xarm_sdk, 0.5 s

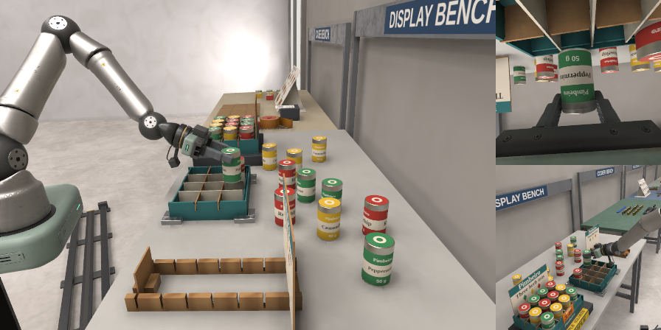R 586 12 147, 87 -32 -38, 34 94 0, 50. Base. Camera 467 -835 449, 18 91 -36, 98 -21 -5
arm.set_servo_cartesian([585.6, 11.7, 147.1, 179.6, 67.9, 159.7])
arm.set_gripper_position(390)
base.move(0.0, 0.0, 0.0)

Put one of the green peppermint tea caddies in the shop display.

arm.set_servo_cartesian([586.0, 12.4, 100.9, 179.7, 67.9, 159.7])
arm.set_gripper_position(321)
